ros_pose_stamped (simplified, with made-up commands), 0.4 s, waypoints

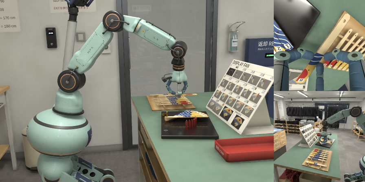R 506 -82 91, 3 22 -98, 11 97 22, 23, tips 0 -22 133, 16 10 132, -15 10 132. Base. Camera 110 -1499 452, 12 97 -22, 99 -13 -3
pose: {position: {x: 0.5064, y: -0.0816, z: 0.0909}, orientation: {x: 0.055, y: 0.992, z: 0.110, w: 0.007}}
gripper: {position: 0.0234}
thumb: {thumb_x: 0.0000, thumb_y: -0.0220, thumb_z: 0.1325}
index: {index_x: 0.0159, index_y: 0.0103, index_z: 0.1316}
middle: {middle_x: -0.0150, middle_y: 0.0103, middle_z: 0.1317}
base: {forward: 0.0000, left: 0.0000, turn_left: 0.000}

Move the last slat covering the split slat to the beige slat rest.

pose: {position: {x: 0.5127, y: -0.0175, z: 0.0402}, orientation: {x: 0.018, y: 0.993, z: 0.117, w: 0.001}}
gripper: {position: 0.0089}
thumb: {thumb_x: 0.0000, thumb_y: -0.0193, thumb_z: 0.1316}
index: {index_x: 0.0145, index_y: 0.0082, index_z: 0.1305}
middle: {middle_x: -0.0133, middle_y: 0.0080, middle_z: 0.1304}
base: {forward: -0.0001, left: 0.0000, turn_left: 0.000}
